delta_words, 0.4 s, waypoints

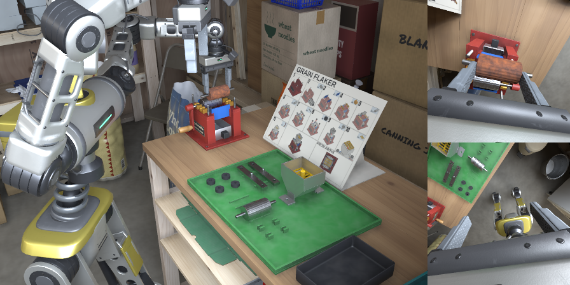R -50 311 969, 0 100 0, -18 0 -98, 110. L -15 595 1515, 0 100 0, -87 0 -50, 78. Base. Camera 817, -2 48 88, 100 5 0

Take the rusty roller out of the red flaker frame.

R near 1 tipaway 0 L right 21 down 16 near 143 tipaway 0 close 10 B500500500
